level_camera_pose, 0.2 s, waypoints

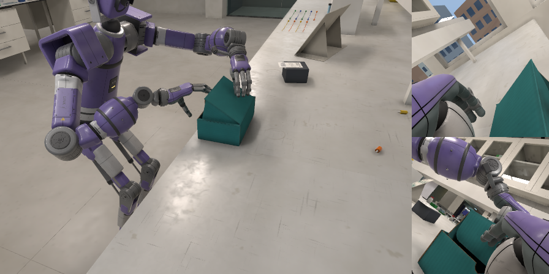R -35 491 982, 66 72 23, 67 -70 25, 96, tips 16 -12 123, 21 104 125, 4 106 126, -13 104 122. L 108 434 948, 4 94 -34, -9 35 93, 51, tips 15 -13 124, 21 -79 126, 4 -79 125, -13 -80 122. Base. Camera 1479, -1 55 83, 100 2 0
R491623496566572523567430525096t500500500i500500500m500500500r500500500 L527609487504594466491535593051t500500500i500500500m500500500r500500500 B500500500

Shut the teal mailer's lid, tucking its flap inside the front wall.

R491625495564573524568432526096t499500500i500501500m499500500r498505499 L527610487504594466491535593054t505503500i500501500
